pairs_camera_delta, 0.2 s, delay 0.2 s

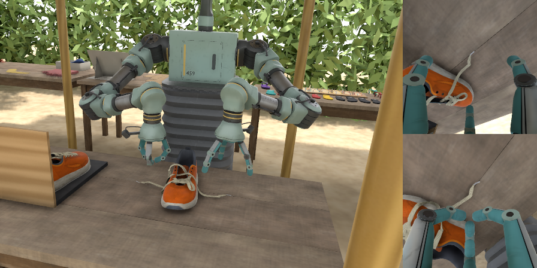R -170 100 1143, -4 95 32, 11 -31 94, 13, tips 0 -16 132, 12 7 132, -12 7 132. L 77 101 1057, -12 95 28, 91 22 -34, 142, tips 0 82 146, 71 -41 147, -70 -41 147. Base. Camera 535, 5 -95 -32

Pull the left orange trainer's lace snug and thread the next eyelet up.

R: position x=-14 y=+18 z=+5 rotation rx=+0.4 ry=-6.8 rz=-2.3 grip=+1 thumb thumb_x=+0 thumb_y=+1 thumb_z=+0 index index_x=+1 index_y=+0 index_z=+1 middle middle_x=-1 middle_y=+1 middle_z=+0 | L: position x=-24 y=-14 z=+33 rotation rx=-1.2 ry=+4.0 rz=+2.6 thumb thumb_x=+0 thumb_y=+0 thumb_z=+0 index index_x=+0 index_y=+0 index_z=+0 middle middle_x=+0 middle_y=+1 middle_z=+0 | base forward=+0 left=+0 turn_left=+0.0
